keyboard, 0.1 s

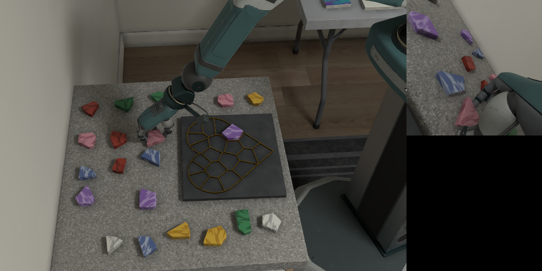R -125 1045 865, -5 99 16, -96 0 -29, 23, tips 15 19 124, 15 72 125, 6 43 69. Base. Camera 1063, 0 77 64, 100 0 0

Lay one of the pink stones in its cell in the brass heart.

> r1 i2 q3 j1 x15
